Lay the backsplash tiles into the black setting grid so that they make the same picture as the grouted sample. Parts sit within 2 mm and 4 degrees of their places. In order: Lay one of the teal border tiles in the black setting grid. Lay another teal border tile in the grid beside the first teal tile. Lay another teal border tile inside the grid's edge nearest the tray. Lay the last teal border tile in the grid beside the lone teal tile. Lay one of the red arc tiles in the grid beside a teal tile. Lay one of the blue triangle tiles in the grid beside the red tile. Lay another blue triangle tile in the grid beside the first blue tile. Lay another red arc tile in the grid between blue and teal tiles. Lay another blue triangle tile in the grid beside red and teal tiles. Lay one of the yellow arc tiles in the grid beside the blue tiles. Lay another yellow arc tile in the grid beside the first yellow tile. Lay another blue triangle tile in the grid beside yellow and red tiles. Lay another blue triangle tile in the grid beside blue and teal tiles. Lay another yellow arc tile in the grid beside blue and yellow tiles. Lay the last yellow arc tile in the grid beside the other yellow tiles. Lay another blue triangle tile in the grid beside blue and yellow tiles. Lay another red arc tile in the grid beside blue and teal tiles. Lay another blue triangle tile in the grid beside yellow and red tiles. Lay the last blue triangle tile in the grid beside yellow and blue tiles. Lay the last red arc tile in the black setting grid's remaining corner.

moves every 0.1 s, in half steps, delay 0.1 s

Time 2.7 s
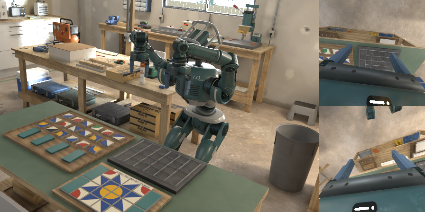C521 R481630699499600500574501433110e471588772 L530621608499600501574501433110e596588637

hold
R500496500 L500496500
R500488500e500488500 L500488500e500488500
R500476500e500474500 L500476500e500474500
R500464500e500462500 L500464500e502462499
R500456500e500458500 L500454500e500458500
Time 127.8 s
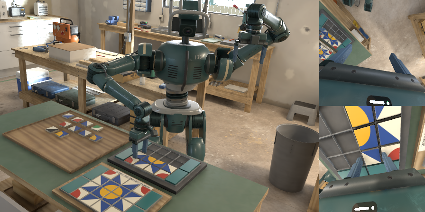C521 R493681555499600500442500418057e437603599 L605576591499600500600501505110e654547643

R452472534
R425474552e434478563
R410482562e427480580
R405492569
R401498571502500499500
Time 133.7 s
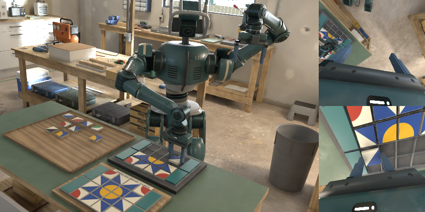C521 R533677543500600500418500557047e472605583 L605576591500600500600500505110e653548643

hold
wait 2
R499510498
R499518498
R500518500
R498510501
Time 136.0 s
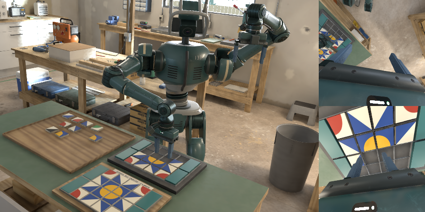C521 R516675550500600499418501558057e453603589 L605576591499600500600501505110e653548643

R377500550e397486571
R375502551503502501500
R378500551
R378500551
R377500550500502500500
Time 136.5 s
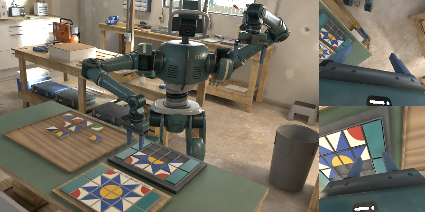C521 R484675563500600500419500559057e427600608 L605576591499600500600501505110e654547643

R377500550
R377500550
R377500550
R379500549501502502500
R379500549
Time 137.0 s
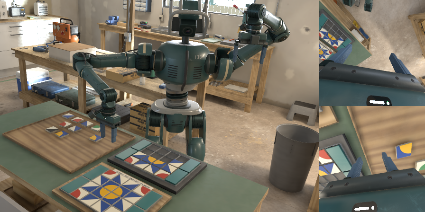C521 R452675575501600499420501559057e411600636 L605576591499600500600501505110e654547643

R377500550
R378500551
R379500549500502500500e499502577
R379504549e502504566
R381510548501502502500e505504554
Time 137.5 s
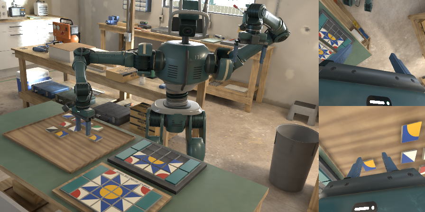C521 R420675588501600500420501561057e407599660 L605577591499600500600501505110e654547643

R387518547e504502538
R409522538e502502521
R441520526
R470512511
R488504504
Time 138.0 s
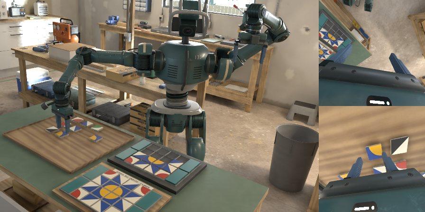C521 R395679598501600500421501561057e408600669 L605577591499600500600501505110e654547643

hold
hold
R500516500
R500530500
R500528500
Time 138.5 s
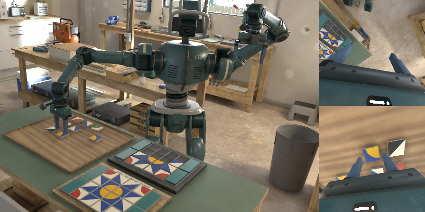C521 R393680599500600500421500561057e408600668 L605576591499600500600501505110e654547643

R501518497
R500508500
hold
hold
R500500500500502500487
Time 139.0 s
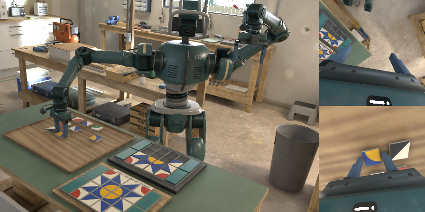C521 R393685599500600500421500561057e407600667 L605576591499600500600501505110e654547643

hold
hold
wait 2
R500500500500498500495
hold
hold
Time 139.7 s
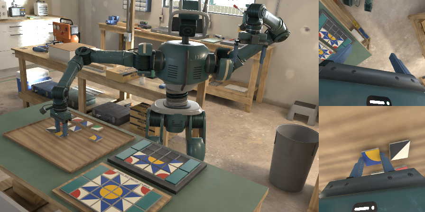C521 R393685599500600500421500562047e407600667 L605576591499600500600501505110e654547643

R504484498
R513468495
R541452483
R571448472
R601458460
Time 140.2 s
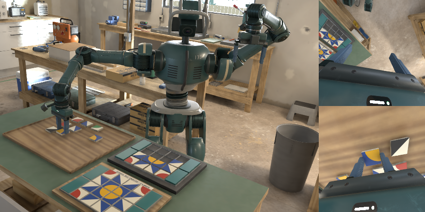C521 R397679598500600500421500561047e408600668 L605576591500600500600500505110e654547643

R618476453
R626490451501498497500
R627498453
R625500454
R624500452500498500500
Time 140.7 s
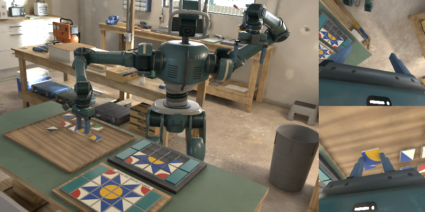C521 R427673586500600500420500561047e407599657 L605576591500600500600500505110e654547643

R627500450e516500400
R626502451e526496392
R627500453e535494390
R627500453499498498500e547500390
R626498451e557502392
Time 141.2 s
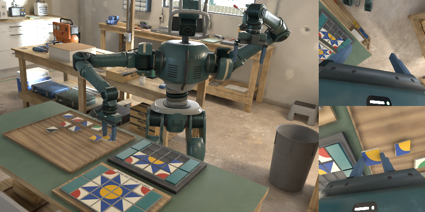C521 R459673574500600500420500560047e413599630 L605577591500600500600501505110e654547643

R626500451e569500393
R627500453500498500500
R624500452
R626502451
R625506454497498499500
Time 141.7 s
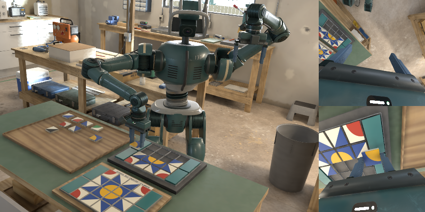C521 R492673562500600501419499558047e432600603 L605576591500600500600500505110e653547643

R621512456
R607520459e600512449
R577522470 Le500500500
R543518483
R517510494
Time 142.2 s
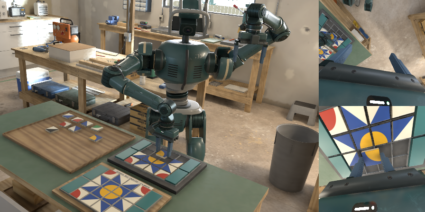C521 R521677551500600500418500558047e457603587 L605576591499600500600501505110e654547643

hold
hold
hold
R497510499
R497518499
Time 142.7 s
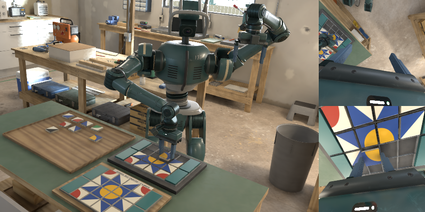C521 R523678550500600499418500558047e459605587 L605576591500600500600501505110e653547643

R498518501
R500510500
R500504500
hold
hold
R500500500500500500510
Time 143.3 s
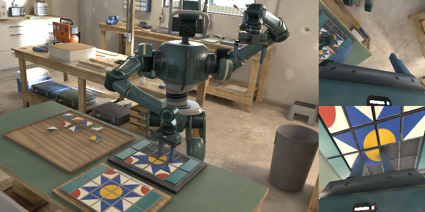C521 R522681550500600499418500558047e459606587 L605576591499600500600501505110e653547643

hold
hold
hold
R496496502
R493488504
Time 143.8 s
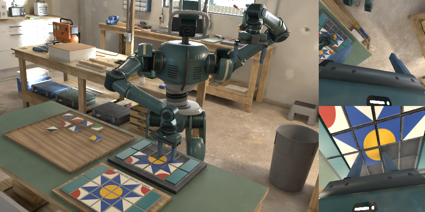C521 R522681550500600499418500558057e459606587 L605576591499600500600501505110e653547643

R472478515
R441472530500498500500e439474525
R410474544e415470539
R392482553
R383492562503498501500
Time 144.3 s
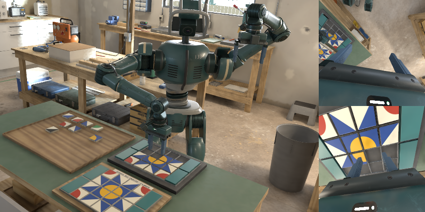C521 R508676557500600499418501557057e448601592 L605577591499600500600501505110e654547643

R381494561
R383500560500498500500
R383500560500498500500
R379500562
R379500562503498501500
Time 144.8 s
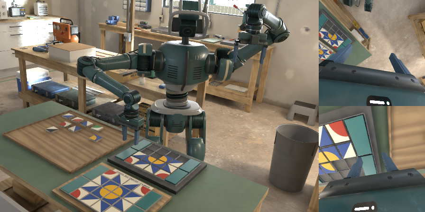C521 R478674573500600499417501555057e422600614 L605576591499600500600501505110e653548643

R379502562
R383504560500498500500
R386510558500498500500
R390518557
R413520545501498502500
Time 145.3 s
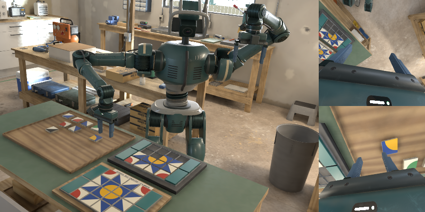C521 R447676589501600499416501554057e408600647 L605576591499600500600501505110e653548643

R441518530
R471512513
R488506504
hold
R500500500
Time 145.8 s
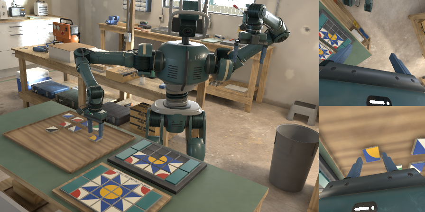C521 R436679594500600500415500553057e407600659 L605576591499600500600501505110e653548643

hold
R502508499
R503524501
R501530502
R500524500
R499512498
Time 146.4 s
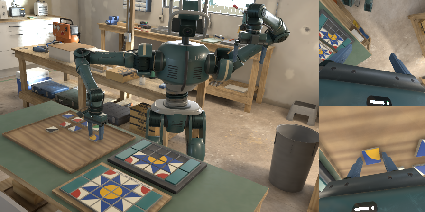C521 R437684594500600500415500553057e407600658 L605576591499600500600501505110e653548643

R500504500
hold
R500500500500500500487
hold
R500500500
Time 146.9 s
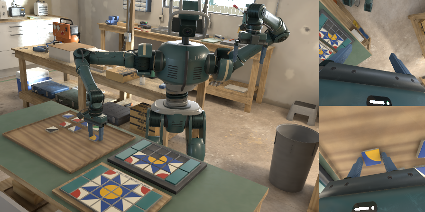C521 R436685594500600500415500553051e407600657 L605576591499600500600501505110e653548643

hold
hold
R500500500500500500495
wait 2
R504484498
R512468494500498500500
R539452480500486500500
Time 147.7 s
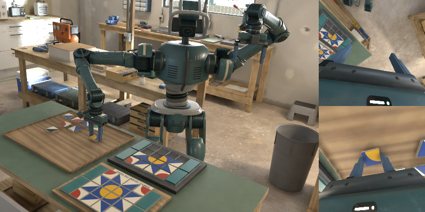C521 R437683594500600500415500553047e407600657 L605576591500600500600501505110e653548643

R570448466500472500500
R599460452502452499500e508498410
R615476443502436499500e520494382
R624488439500426500500e533490366
R623498441500424500500e550494369
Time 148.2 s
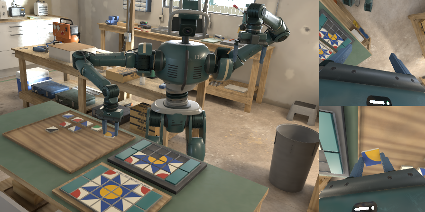C521 R459673583500600501402500518047e409600640 L605576591499600500600501505110e654547643

R625500441499422498500e563496373
R625500441499422498500e573496379
R623502441499422498500
R625506441499422498500
R617514444499428498500
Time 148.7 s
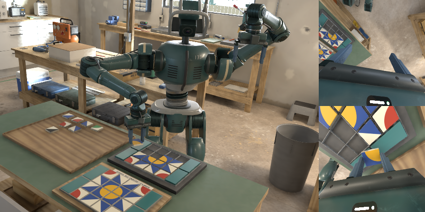C521 R491673568500600501414500449047e427598608 L605576591500600500600500505110e653547643

R605520451497436499500
R577522465497454499500
R543516478499474498500
R517510489
R505504497500498500500
